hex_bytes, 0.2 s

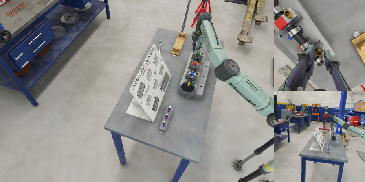R 385 925 1052, 0 100 0, -53 0 85, 21. Base. Camera 1107, -2 80 60, 100 3 0

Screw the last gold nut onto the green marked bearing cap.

8037FF7FC7F77FD5B5F03800800800
